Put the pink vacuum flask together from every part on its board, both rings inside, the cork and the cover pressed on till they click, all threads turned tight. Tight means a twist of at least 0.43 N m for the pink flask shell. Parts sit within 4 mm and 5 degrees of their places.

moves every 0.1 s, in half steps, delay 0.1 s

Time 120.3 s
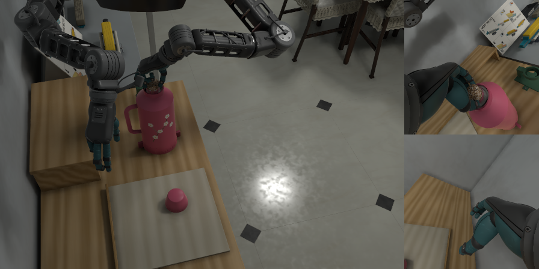C549 R434708416500600500485500401082t515498624i524596625m506595625r490541566e375674505 L451738514498600500600502491034t514478624i525428625m505429624r490457556e555714543

hold
hold
L502510503
L502502503
L501494502
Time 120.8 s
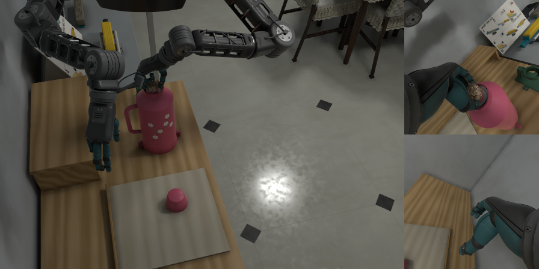C549 R434709416500600500485500401082t515498624i524596625m506595625r490541566e375674505 L451738514498600501600502491034t514477624i526428625m505429624r490457556e555714543

L501488502
L500488500
hold
hold
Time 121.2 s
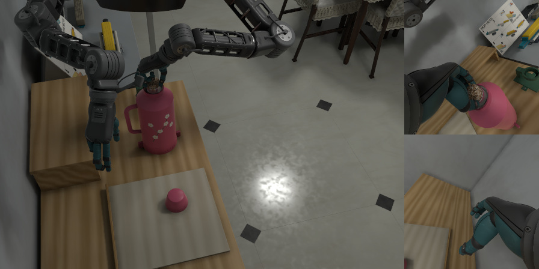C549 R434708416500600500485500401082t515498624i524596625m506595625r490541566e375674505 L451737515499600501600501491034t514478624i526428625m505429625r490457556e555713542

hold
hold
L500504500
L501510502t503473492i497515497m500513496
Lt501490498i499505499m500505499
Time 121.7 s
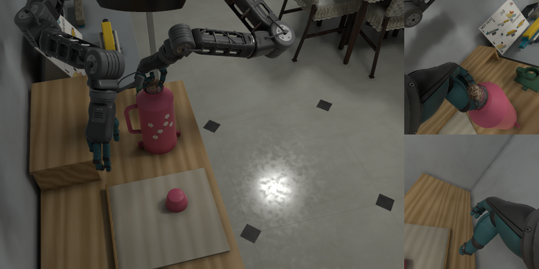C549 R434708416500600500485500401082t515498624i524596625m506595625r490541566e375674505 L451738515499600501600501491034t514478624i526428626m505429625r490457556e555713543

L500502500t500501500i500499500m500499500
Lt500503500i500497500m500497500
Lt500504500i500495500m500495500
Lt501514500i499486500m501485500r500502504
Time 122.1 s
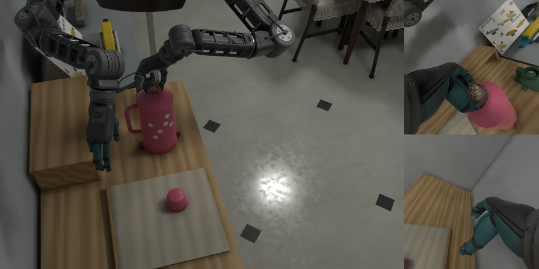C549 R434709416500600500485500401082t515498624i524596625m506595625r490541566e375674505 L451738515499600501600501491041t514481624i526425626m505426625r490457556e555713543

Lt501514499i499490499m501489500r500501505
Lt501510500i498494500m501493500r500501505
Lt500501500r500501506
hold
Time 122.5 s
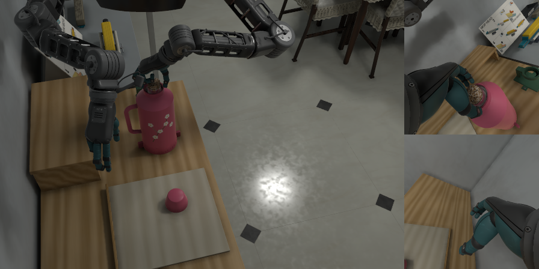C549 R434709416500600500485500401082t515498624i524596625m506595625r490541566e375674505 L451738515499600501600501491064t515494624i524415626m506415625r490459562e555713543

Lt500497500r500501504
hold
hold
L500480500
L502462499t500506500i500494499m500494500
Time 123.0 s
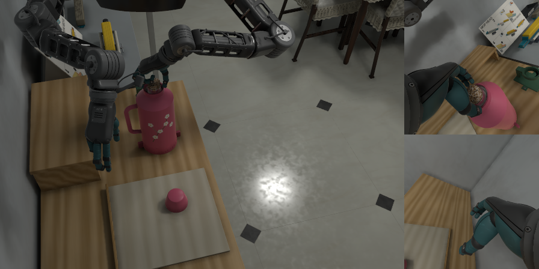C549 R434709416500600500485500401082t515498624i524596625m506595625r490541566e375674505 L451738515499600501600501491061t515491624i524415626m506416625r490460566e555713542

L505456485500494500500t500517500i500483500m500482500
L509466469500488500500t500518500i500485500m500482500
L519498442500476500500
L525534422500468500500i500496499
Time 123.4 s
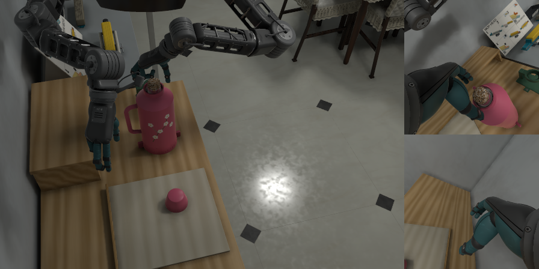C549 R434709416500600500485500401082t515498624i524596625m506595625r490541566e375674505 L452730510499600501600501498094t515508624i524400626m506399625r490460566e555711540

L527558416500464500500
L526568419500462500500
L525572425499462498500
L523574426497462499500
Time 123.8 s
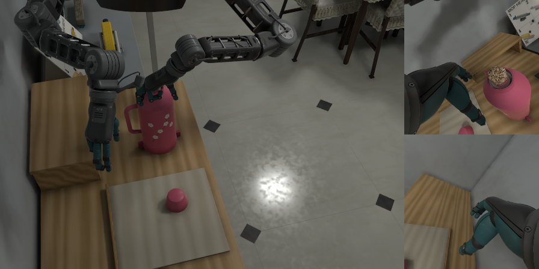C549 R434709416500600500485500401082t515498624i524596625m506595625r490541566e375674505 L458743492499600501597501525096t515510624i524396625m506397625r490460566e556713544

L523574426497462499500
L523576426498462501500
L523574426498462501500
L523576426499462498500
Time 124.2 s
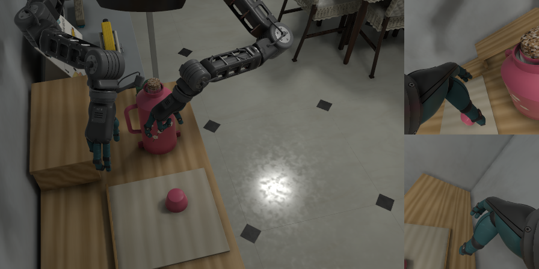C549 R434709416500600500485500401082t515498624i524596625m506595625r490541566e375674505 L463759476499600501586501551096t515510624i524396625m506397625r490460566e552718545

L523574426499462498500
L523574426497462499500
L523574426497462499500
L521574427497464499500
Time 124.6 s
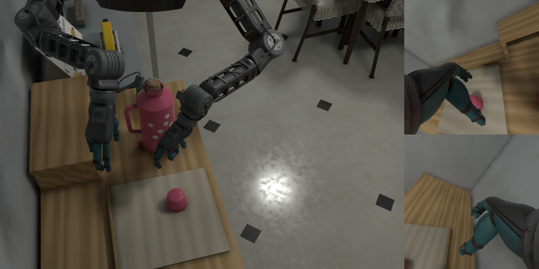C549 R434709416500600500485500401082t515498624i524596625m506595625r490541566e375674505 L468775460499600501568500573096t515510624i524396625m506397625r490460566e545724543

L518568433497466499500
L517558443498470501500
L514544457500478500500
L509530472499486498500
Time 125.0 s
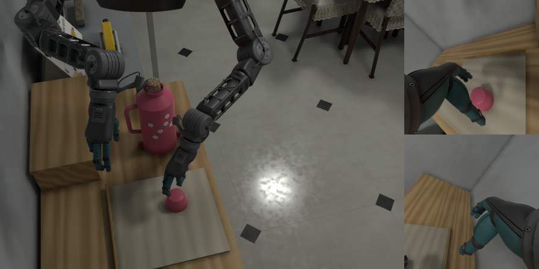C549 R434709416500600500485500401082t515498624i524596625m506595625r490541566e375674505 L472789447499600501549500587096t515510624i524396625m506397625r490460566e536728540

L504514484497492499500
L501506495
hold
hold
